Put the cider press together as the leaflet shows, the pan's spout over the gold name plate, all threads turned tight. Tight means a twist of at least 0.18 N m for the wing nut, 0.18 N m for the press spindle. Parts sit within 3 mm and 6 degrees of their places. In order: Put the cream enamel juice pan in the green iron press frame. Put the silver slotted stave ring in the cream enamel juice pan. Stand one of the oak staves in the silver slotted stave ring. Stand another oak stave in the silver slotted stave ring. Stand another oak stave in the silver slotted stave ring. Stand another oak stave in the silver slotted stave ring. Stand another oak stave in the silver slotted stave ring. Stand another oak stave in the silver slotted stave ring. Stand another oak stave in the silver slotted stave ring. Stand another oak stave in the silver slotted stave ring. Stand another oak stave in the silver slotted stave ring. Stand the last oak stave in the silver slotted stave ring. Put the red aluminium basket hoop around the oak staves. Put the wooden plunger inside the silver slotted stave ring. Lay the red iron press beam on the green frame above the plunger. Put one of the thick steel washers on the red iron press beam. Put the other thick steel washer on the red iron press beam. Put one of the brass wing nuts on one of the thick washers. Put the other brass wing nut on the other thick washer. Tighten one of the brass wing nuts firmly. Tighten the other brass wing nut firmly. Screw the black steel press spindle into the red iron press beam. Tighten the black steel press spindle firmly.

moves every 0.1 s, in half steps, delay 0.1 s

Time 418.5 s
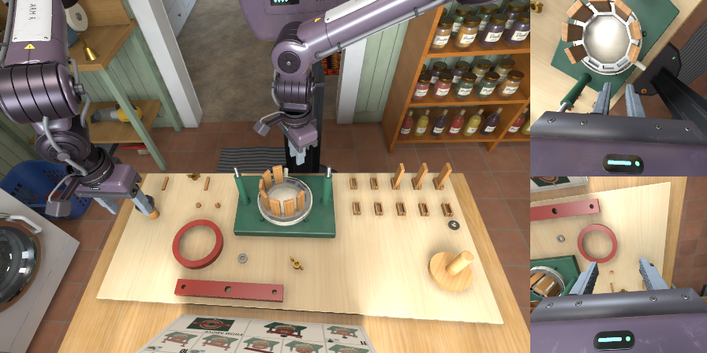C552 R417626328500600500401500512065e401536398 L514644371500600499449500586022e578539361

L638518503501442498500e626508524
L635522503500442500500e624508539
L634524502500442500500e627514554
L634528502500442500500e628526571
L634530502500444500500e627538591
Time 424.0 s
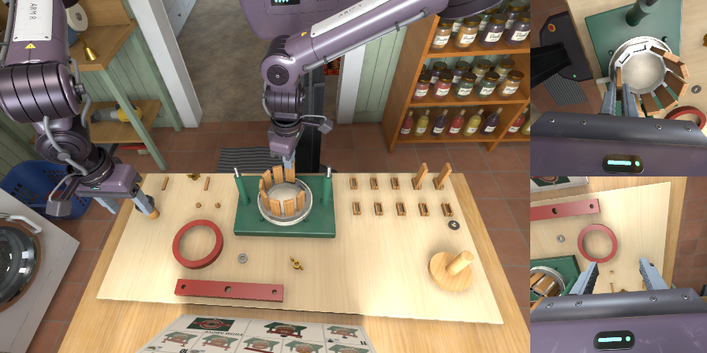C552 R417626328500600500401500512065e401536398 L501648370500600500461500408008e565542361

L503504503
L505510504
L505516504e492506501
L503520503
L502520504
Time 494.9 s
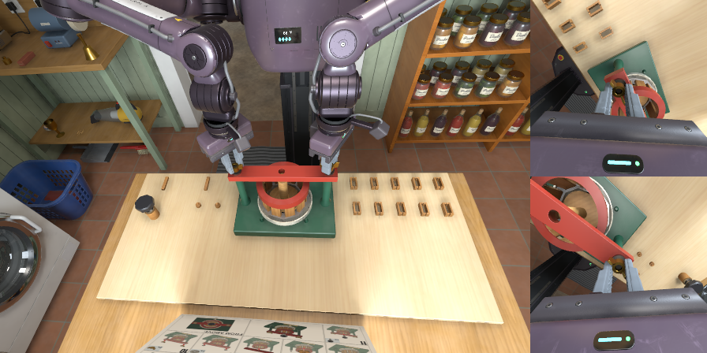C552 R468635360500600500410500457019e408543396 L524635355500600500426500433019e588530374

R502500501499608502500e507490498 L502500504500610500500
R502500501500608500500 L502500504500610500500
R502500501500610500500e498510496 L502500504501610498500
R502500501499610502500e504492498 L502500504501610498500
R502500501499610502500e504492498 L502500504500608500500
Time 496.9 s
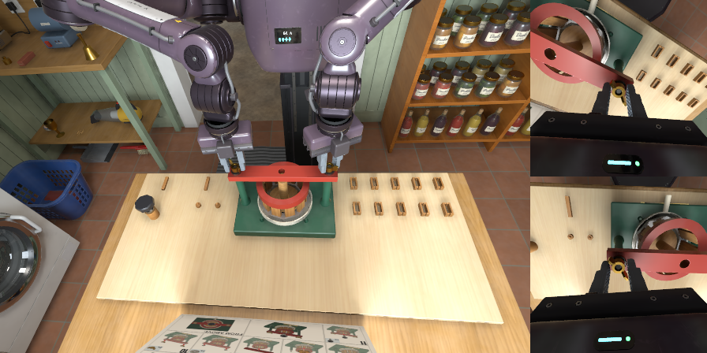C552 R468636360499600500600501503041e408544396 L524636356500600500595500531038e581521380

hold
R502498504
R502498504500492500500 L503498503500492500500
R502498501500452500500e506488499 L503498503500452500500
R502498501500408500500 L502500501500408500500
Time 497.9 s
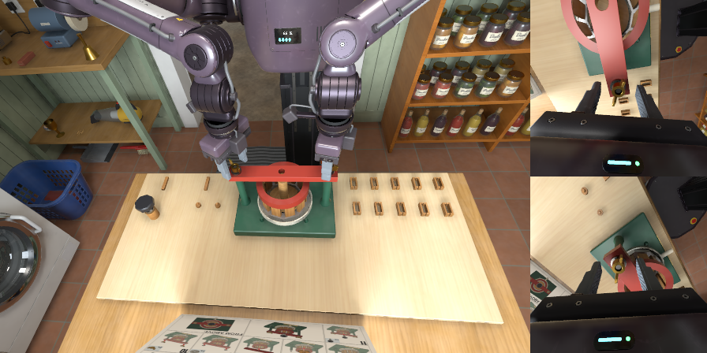C552 R468636360500600500540500592054e410540397 L524636355500600500513500599054e587529375

R502498501500386500500 L500500503499386502500e512524486
R502500501500388500500 L503500503500388500500
R500498503500388500500e513482500 L503500503500388500500
R500498503500388500500 L502498501500386500500
R502498501500386500500e503502497 L500498503500386500500e505520491
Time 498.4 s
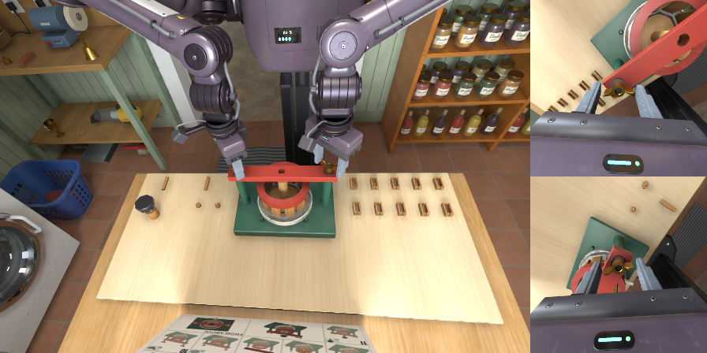C552 R468636360500600500437500577054e412535398 L524636355500600500418500557054e591536371

R503500503500386500500 L500500503500388500500
R500500503500388500500 L500500503498388499500
R500498503500388500500e500504497 L502500501500388500500
R502498501500388500500 L502498501500388500500e502512494
R502498501500386500500 L502498501500386500500e494494501
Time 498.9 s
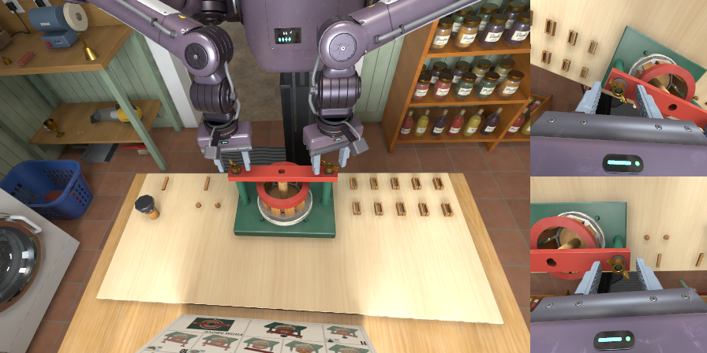C552 R468636360500600500402500480054e412535397 L524636355500600500411500454054e593542369

R500498503500386500500e497508497 L500498503500386500500
R500498503498388499500 L502500504500388500500e497500500
R502500501500388500500 L500500503500388500500e497496500
R500498503500386500500e504498495 L500498503500386500500e497504497
R502498501500388500500e495512496 L503498503500386500500e496498499
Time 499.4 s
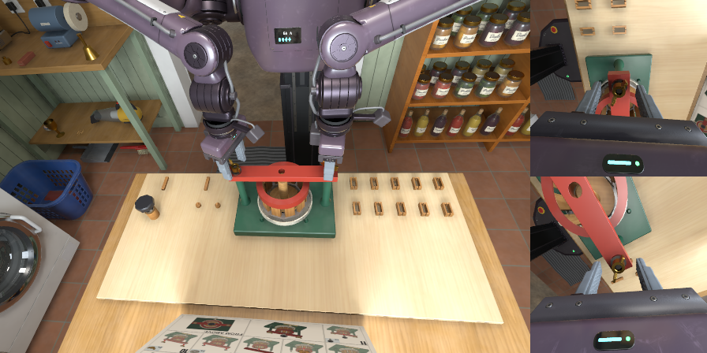C552 R468636360500600500473500404054e412535398 L524636356500600500501500400054e592541369

R502500501500388500500 L502498501500388500500
R500500503500394500460 L500500503500396500460e499514494
R502498504500436500460 L502500501500436500460
R503498503500478500460 L502498501500478500460
hold
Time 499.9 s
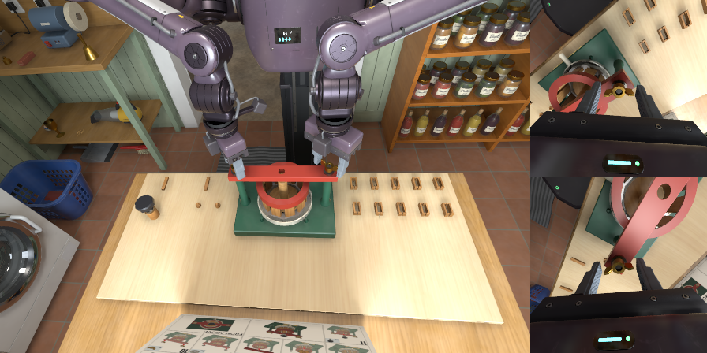C552 R468636360500600500553500415052e412535398 L524636355500600500574500433054e593542369

R500498503500502500460 L500500503500500500460
R500498503500502500490 L500500503500502500490
R500498503500500500490 L500500503500502500490
R500498503500500500490 L500500503499500502490
hold
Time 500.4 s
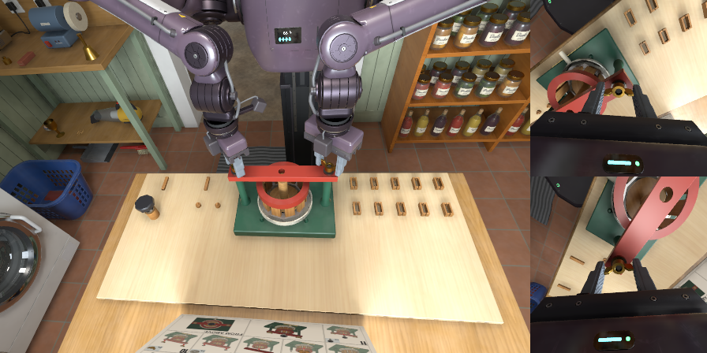C552 R468636360500600500553500415042e412535398 L524636355500600500574500433043e593542369

L500500503500500500500
hold
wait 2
R502498501500548500500 L500500503500550500500
R502498501500598500500 L500500503500598500500e491482505
R500498503500612500500 L500500503500612500500
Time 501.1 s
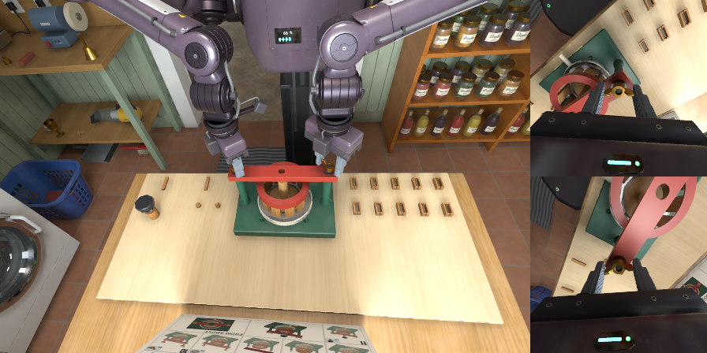C552 R468636360500600500530500404043e411536398 L524636355500600500554500416043e592540370

R500498503500612500500e497512495 L500500503500614500500
R500498503500612500500 L500500503500616500500
R500498503500614500500 L500500503500616500500e487476510
R500498503500614500500 L500500503500614500500
R500498503500612500500e498512493 L500500503500614500500
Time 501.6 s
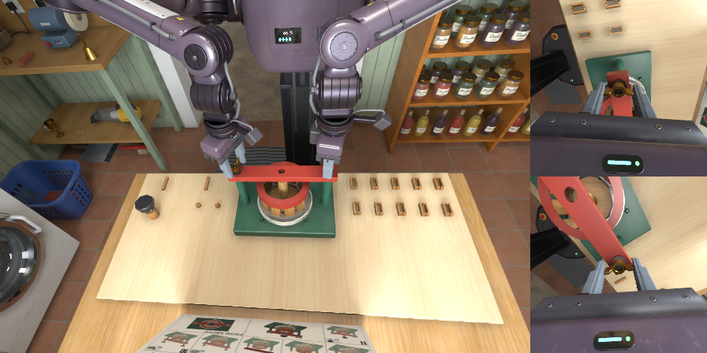C552 R468636360500600500429500430043e409541397 L524636355500600500449500414043e590534372

R500498503500612500500 L502500504500614500500
R500498503500614500500 L502500504498614499500e483476512
R502498504500614500500 L502500504498616499500
R502498504500612500500e507494498 L501500506500616500500
R502498504500612500500e508486499 L501500506500614500500
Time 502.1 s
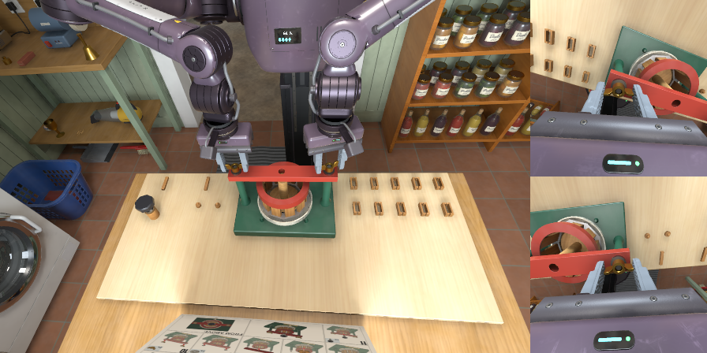C552 R468636360500600500405500531043e408543396 L524636355500600500400500507043e586528376

R502498504499612502500 L502500504500614500500
R502498504500614500500 L502500504500616500500e477474515
R503498503500614500500e505496497 L502500504500616500500e482484509
R503498503500614500500e507490498 L502500504500614500500e492496501
R503498503500614500500 L502500504500614500500e498506496
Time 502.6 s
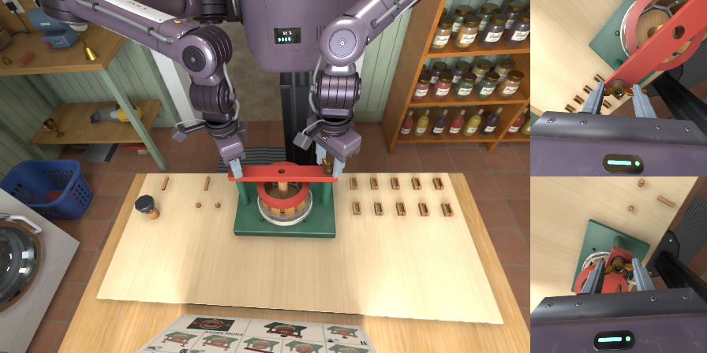C552 R468636360500600500483500599042e408543396 L524636355500600500462500592043e583522379

R503498503500612500500e501508496 L502500504500614500500
R503498503500612500500e507492498 L502500504500616500500e498504496
R503498503500612500500 L502500504500616500500e498506493
R502498501500614500500 L502500504500614500500e499508494
R502498501500614500500 L502500504500614500500
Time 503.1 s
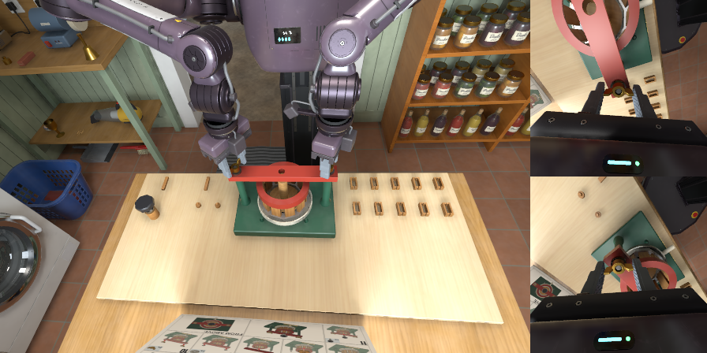C552 R468636360500600500580500561042e408544396 L524636355500600500566500576043e583522379

R502498501499606502511e499510494 L502500504500606500511
R502498501497564500500 L502500504500566500500
R502498501500522500500 L500498503500522500500
hold
hold
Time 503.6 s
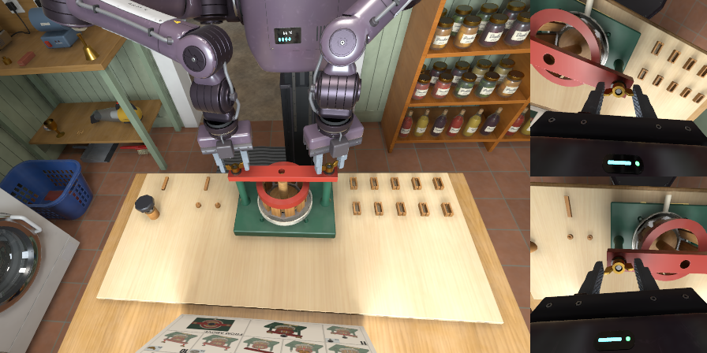C552 R468636360500600500600500502053e408545396 L524636356500600500597500523051e581520380

hold
R502500501499490502500 L502500501500492500500
R502500501500450500500 L502500501500452500500
R502498501500410500500e504488501 L503498503500408500500
R502498501500392500500 L502498501500390500500
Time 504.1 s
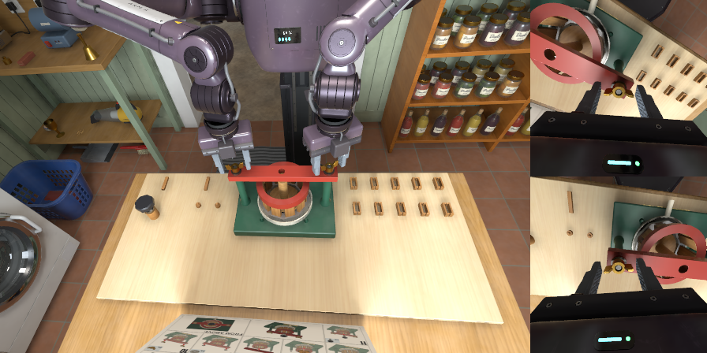C552 R468636360500600500596500529053e408544396 L524636356500600500588500547054e583523379

R503498503500388500500 L502500501500388500500
R502498504500386500500e507484501 L503500503500386500500
R500498503500386500500 L502498501498386499500
R500498503500388500500 L502498501498388499500
R502500504500388500500e510484501 L500500503499388502500e512524489
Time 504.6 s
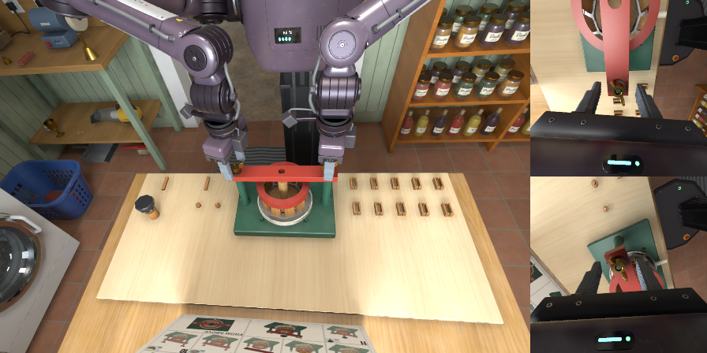C552 R468636360500600500519500598053e409540397 L524636355501600500499500600054e587530374

R503500503500386500500 L500500503499388502500
R502498501500386500500 L503498503500388500500
R502498501500388500500e510482501 L503500503500386500500
R500498503500388500500 L502500501500386500500
R502498501500386500500e501502498 L500498503500388500500e505520491
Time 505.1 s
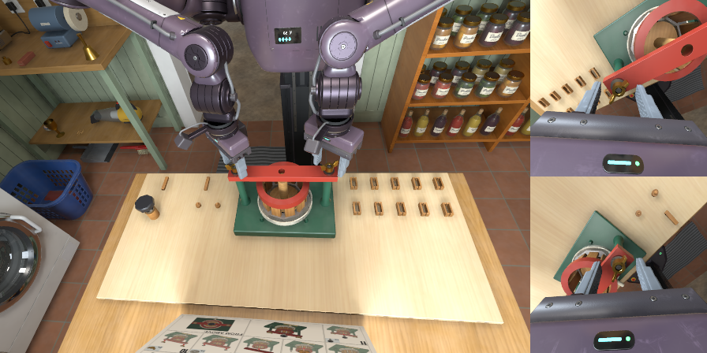C552 R468636360500600500422500562053e412535397 L524636355500600500411500545054e591537371

R502498501500388500500 L500498503500388500500
R500498503500388500500 L500500503500386500500
R500498503500386500500e500502497 L502500501498386499500e503520490
R502500501500386500500 L502500501498388499500e498504496
R500500503500386500500 L500498503500388500500e497496500
